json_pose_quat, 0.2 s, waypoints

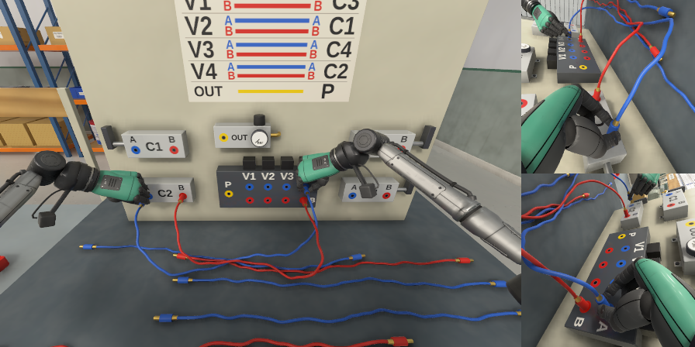R 672 -129 171, 53 -1 -85, 2 100 0, 1, tips 15 35 124, 16 58 126, 6 45 63, -10 44 55, -22 42 50. L 656 340 139, 64 -2 -77, 4 100 0, 2, tips 17 -34 124, 15 -58 127, 7 -45 63, -10 -44 56, -23 -42 51. Base. Head 0 22. Camera 137 1 501, 89 0 -46, 0 -100 0
{"right": {"position": [0.672, -0.129, 0.171], "rotation": [0.277, 0.012, 0.961, -0.001], "gripper": 0.001, "thumb": [0.015, 0.035, 0.124], "index": [0.016, 0.058, 0.126], "middle": [0.006, 0.045, 0.063], "ring": [-0.010, 0.044, 0.055], "little": [-0.022, 0.042, 0.050]}, "left": {"position": [0.656, 0.340, 0.139], "rotation": [0.341, 0.017, 0.940, -0.006], "gripper": 0.002, "thumb": [0.017, -0.034, 0.124], "index": [0.015, -0.058, 0.127], "middle": [0.007, -0.045, 0.063], "ring": [-0.010, -0.044, 0.056], "little": [-0.023, -0.042, 0.051]}, "base": [0.000, 0.000, 0.000], "head": [0.002, 0.383]}

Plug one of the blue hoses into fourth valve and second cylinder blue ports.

{"right": {"position": [0.673, -0.130, 0.171], "rotation": [0.277, 0.013, 0.961, -0.001], "gripper": 0.000, "thumb": [0.021, 0.071, 0.105], "index": [0.024, 0.021, 0.106], "ring": [-0.011, 0.044, 0.055]}, "left": {"position": [0.665, 0.337, 0.135], "rotation": [0.308, 0.018, 0.951, -0.003], "gripper": 0.000, "thumb": [0.017, -0.054, 0.117], "index": [0.019, -0.035, 0.118], "ring": [-0.011, -0.044, 0.056], "little": [-0.022, -0.042, 0.051]}}
